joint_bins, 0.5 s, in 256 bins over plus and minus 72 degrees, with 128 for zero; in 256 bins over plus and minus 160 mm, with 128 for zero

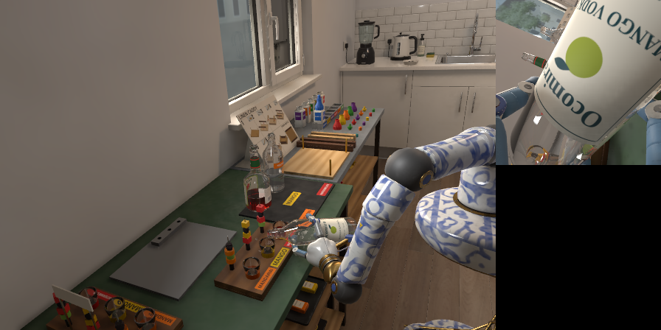R joints -59 78 -9 85 -73 87 -11, 515 182 66, 66 -75 1, 11 8 -99, 77, tips 0 -52 148, 31 31 146, -33 28 148. Torso joints 535. Base. Camera 176 1066 707, 47 -79 -39, -87 -47 -9

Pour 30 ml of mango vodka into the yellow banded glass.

128 125 128 131 127 128 120 110 128 128 128 128 128 128 128 128 128 128 128 128 128
